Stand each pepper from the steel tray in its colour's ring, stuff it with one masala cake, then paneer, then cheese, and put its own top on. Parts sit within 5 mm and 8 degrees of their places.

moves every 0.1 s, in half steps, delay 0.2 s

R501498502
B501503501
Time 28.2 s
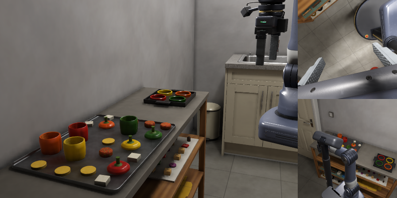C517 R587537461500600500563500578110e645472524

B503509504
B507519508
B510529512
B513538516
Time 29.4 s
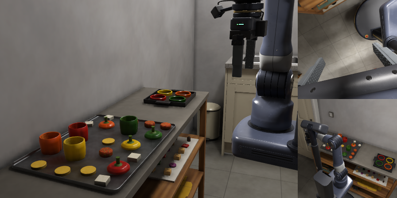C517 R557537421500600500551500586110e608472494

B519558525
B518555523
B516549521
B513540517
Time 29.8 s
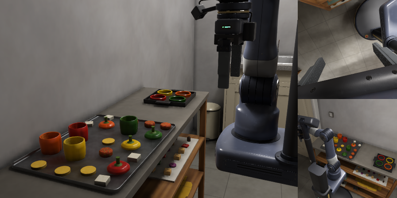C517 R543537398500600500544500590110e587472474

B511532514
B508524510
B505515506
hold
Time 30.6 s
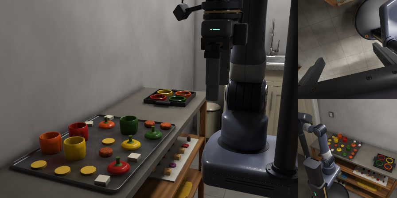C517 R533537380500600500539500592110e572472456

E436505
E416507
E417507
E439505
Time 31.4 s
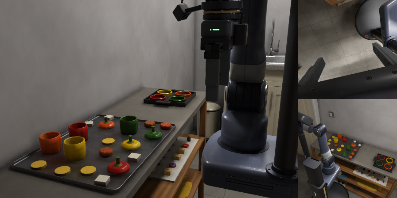C517 R533537379500600500539500592110e571472456

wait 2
R494504521500500500482
R486512541
R476518564
R468526582
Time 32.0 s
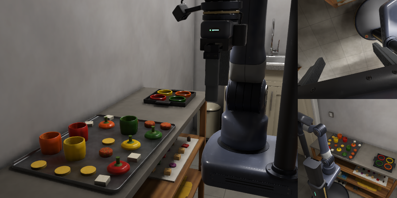C517 R533538381500600500539500592106e572472457

R464530594500502500500
R462532598
R463530597
R463530597
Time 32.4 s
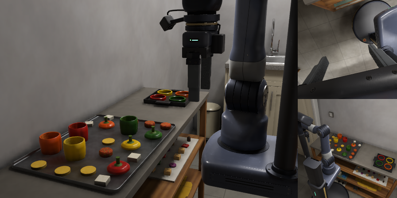C517 R526543397500600500540500592092e576471465

R462532598
R462532598500502500500
R462532598
R463532597
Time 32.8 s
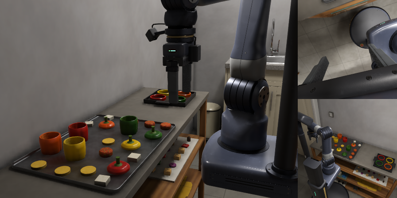C517 R518550418500600500540500592092e582471471

R462532595
R462532595501502502500
R461534596
R460534599
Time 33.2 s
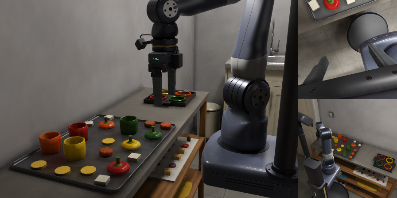C517 R510557439501600499541501591092e584471470

R459534597
R460536599503502501500
R459536597
R461534596
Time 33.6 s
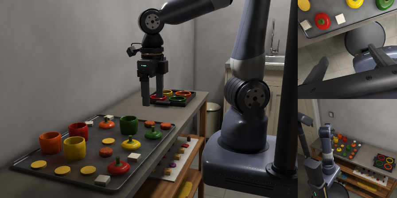C517 R502565460500600499542501591092e578471468

R459536597
R461536596501502502500
R459538597
R461538596
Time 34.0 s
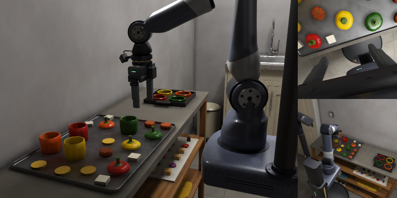C517 R494573481501600499542500591092e566472469

R461540596
R461542596
R462542590503502501500
R466544583
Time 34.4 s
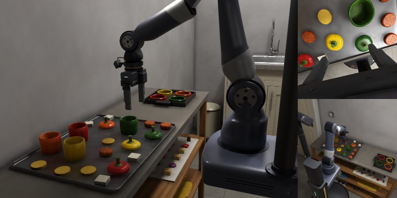C517 R486582502500600499543501590092e551475477

R476538557
R484530534
R494516516
hold
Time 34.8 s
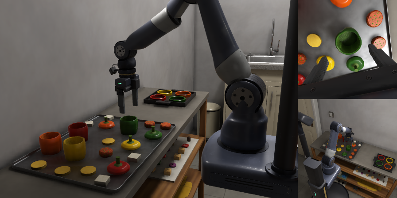C517 R479591519500600500544500590092e539481487

hold
hold
hold
hold
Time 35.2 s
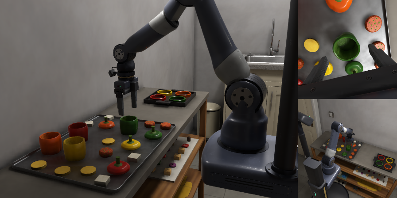C517 R478593521500600500544500590092e537483489

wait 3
R503514498
R502534496500502500500
R502554496
R503562498
R502552499
